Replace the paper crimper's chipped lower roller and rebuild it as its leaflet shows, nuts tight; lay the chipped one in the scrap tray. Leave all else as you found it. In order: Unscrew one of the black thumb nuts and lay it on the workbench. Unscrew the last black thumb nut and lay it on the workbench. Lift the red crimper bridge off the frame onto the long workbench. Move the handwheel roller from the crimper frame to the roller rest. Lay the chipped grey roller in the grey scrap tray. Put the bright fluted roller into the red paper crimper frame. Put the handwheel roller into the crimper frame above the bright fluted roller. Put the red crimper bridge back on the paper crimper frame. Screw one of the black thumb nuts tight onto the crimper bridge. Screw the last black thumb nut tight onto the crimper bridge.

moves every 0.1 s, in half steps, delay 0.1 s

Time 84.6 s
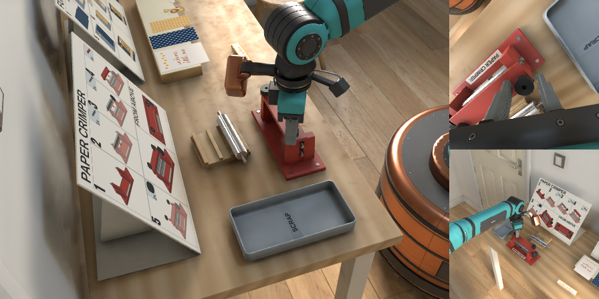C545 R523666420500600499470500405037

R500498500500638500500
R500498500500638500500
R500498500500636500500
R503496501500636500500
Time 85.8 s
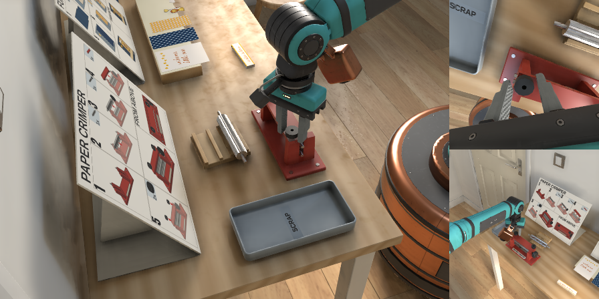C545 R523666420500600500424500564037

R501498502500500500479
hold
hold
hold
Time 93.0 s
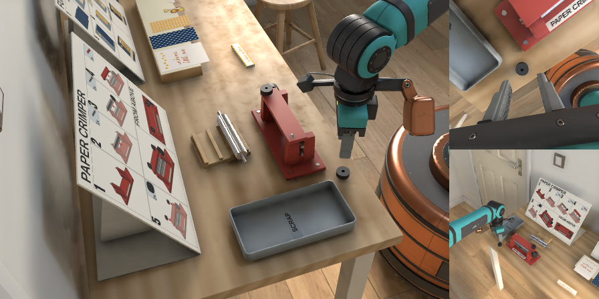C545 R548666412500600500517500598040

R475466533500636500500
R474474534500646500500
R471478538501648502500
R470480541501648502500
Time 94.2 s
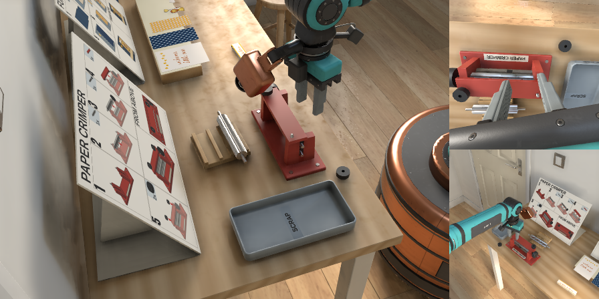C545 R532656432501600499543499410040

R469494542503646501500
R469496542502646499500
R469498542502648499500
R467500543500648500500
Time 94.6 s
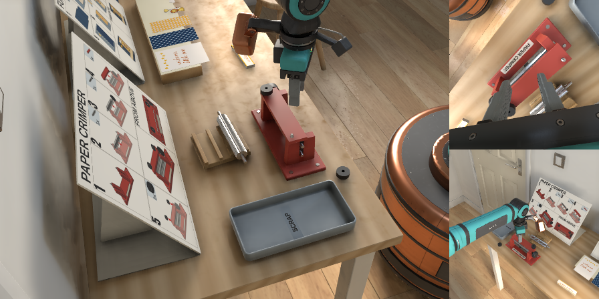C545 R527656439501600499459500409040

R467500543501648502500
R469502542501648502500
R469502542502648499500
R469504542502648499500
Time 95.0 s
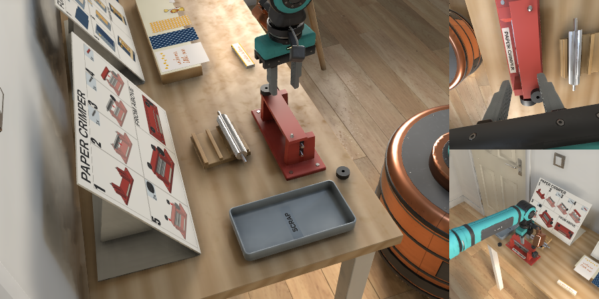C545 R521656446500600499404499473040

R467504543502646499500
R469506539500642500500
R475508533500622500500
R482512525500598500500
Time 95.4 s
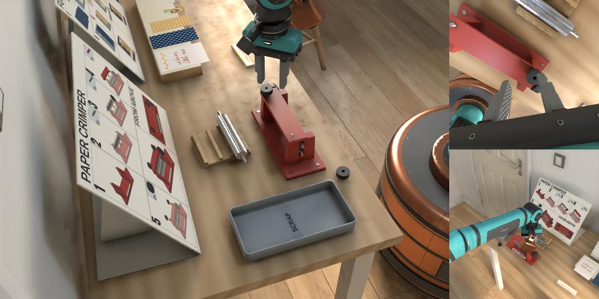C545 R515657453500600500416500555040

R489524516500560500500
R493534509
R499540505
R501536502
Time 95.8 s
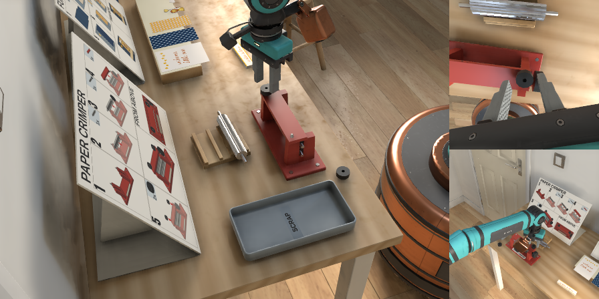C545 R513662456500600500440500580040

R503524501
hold
hold
R503498501
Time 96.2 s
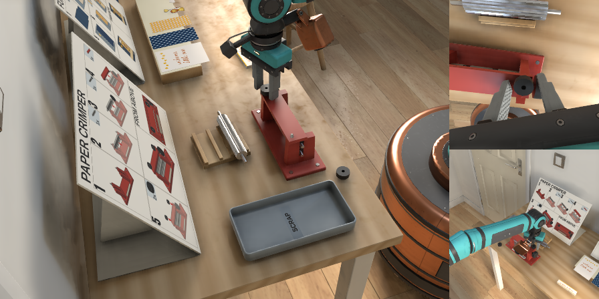C545 R513666456500600500440500580040

hold
hold
R502498499500500500476
hold
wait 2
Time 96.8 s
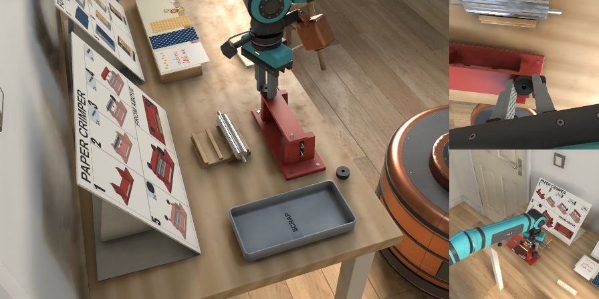C545 R513666456500600500440500580025

R500498500500476500500
R500498500500434500500
R500498500500392500500
R500498500501370502500
R500498500500362500500
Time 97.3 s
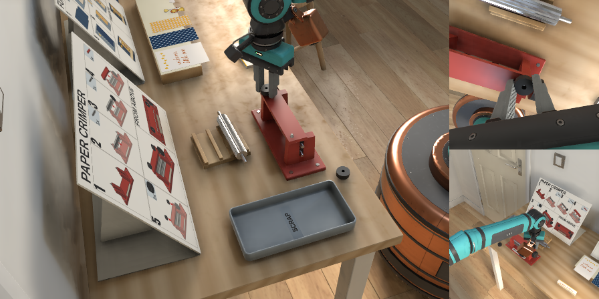C545 R513666456500600499419500559025

R500498500500362500500
R502498499500362500500
R502498499501362502500
R502498499500362500500
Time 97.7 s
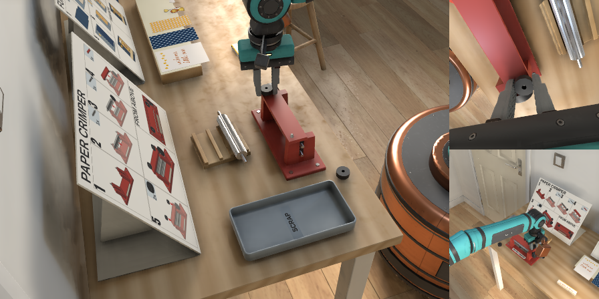C545 R513666456500600500401500483025

R502498499500362500500
R501498502500362500500
R501498502500362500500
R503498501500362500500
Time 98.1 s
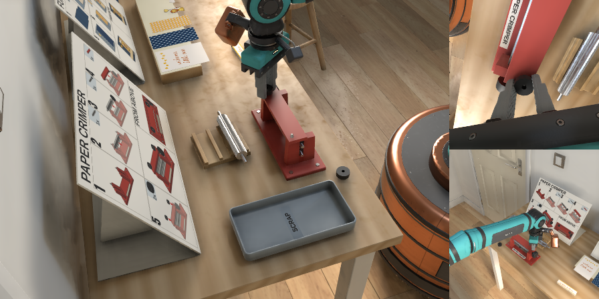C545 R513666456501600500445500417025

R503498501500362500500
R502498499500362500500
R502498499500362500500
R503498501500364500500
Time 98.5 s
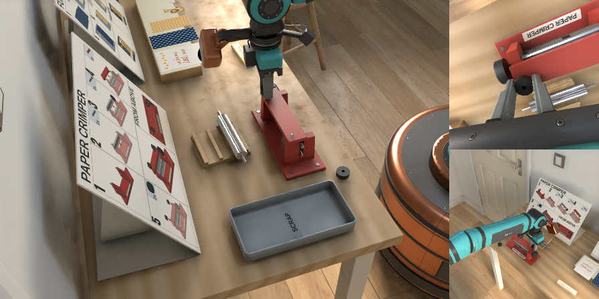C545 R513666456500600500523500403025

R503498501500364500500
R503498501500364500500
R503498501499362498500
R503498501499362498500
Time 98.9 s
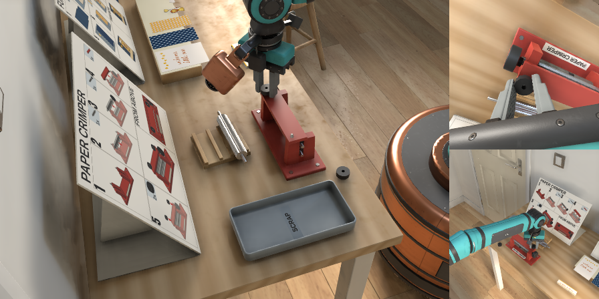C545 R513666456500600501586500449025

R503498501500362500500
R503498501500362500500
R503498501502362499500
R501498502502362499500
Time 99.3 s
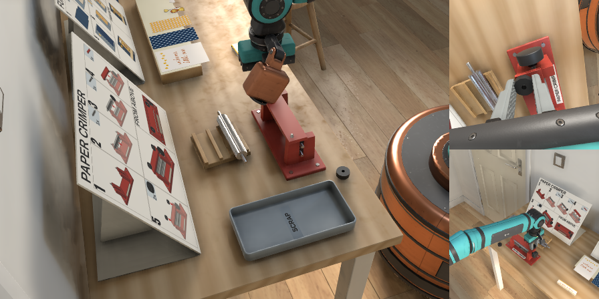C545 R513666456499600500596501527025

R501498502502364499500
R501498502502374499500
R501498502502412499500
R503498501502454499514
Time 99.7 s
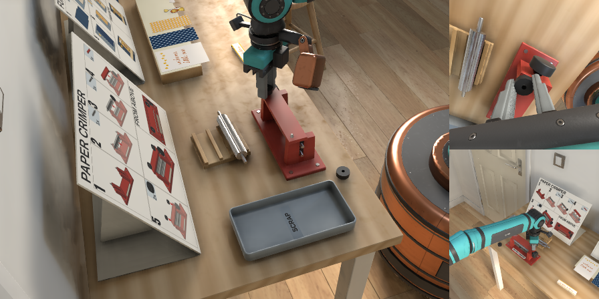C545 R513666456500600500548501588025

R503498501502486499512
hold
R502496499
R502496499500512500500
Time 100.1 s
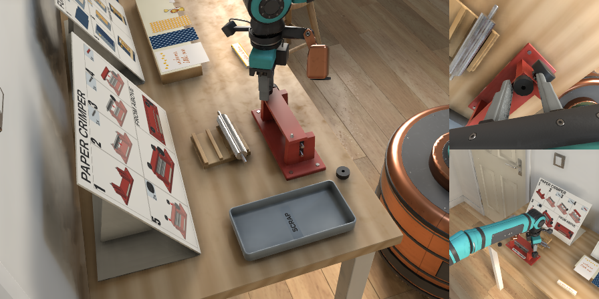C545 R513666456500600500529500596037

R502496499500550500500
R502498499500592500500
R500498500501624502500
R503498501501636502500
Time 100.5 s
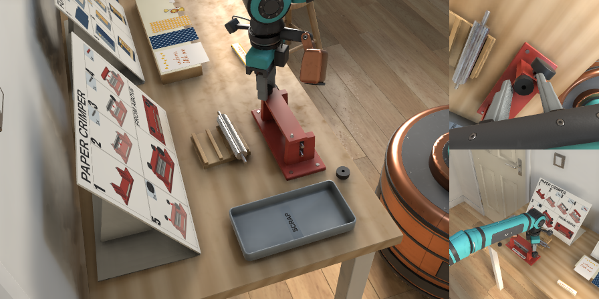C545 R513666456500600500550500587037

R503496501501638502500
R503496501498638501500
R502498499498638501500
R502498499498638501500
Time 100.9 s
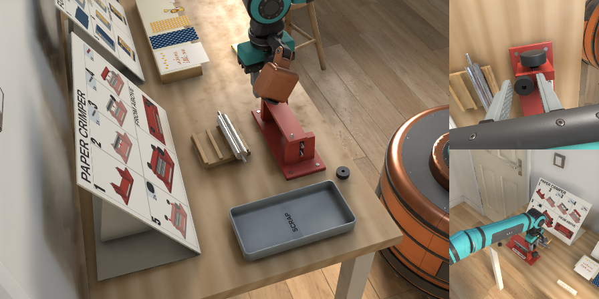C545 R513666456500600501597499524037

R503498501501636502500
R503496501501636502500
R503496501501636502500
R502498499500638500500
